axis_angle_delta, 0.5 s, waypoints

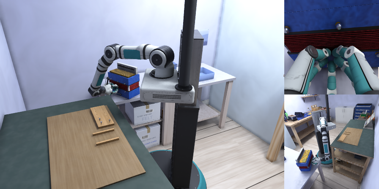R 466 -458 734, -48 -83 -27, -32 46 -83, 14, tips 0 -16 146, 15 -5 147, 8 10 145, -9 13 146, -15 -5 146. Base. Camera 38 1202 1510, 10 -89 -44, -99 -11 -1

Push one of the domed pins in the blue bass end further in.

position: 1.4 0.5 -0.1; rotation: -0.55 0.08 0.83 1.2; gripper: 1.8; thumb: 0.0 0.0 0.0; index: 0.0 0.0 0.0; middle: 0.4 0.5 0.3; ring: 0.0 0.0 0.0; little: 0.0 0.0 0.0
base: 0.0 0.0 0.0
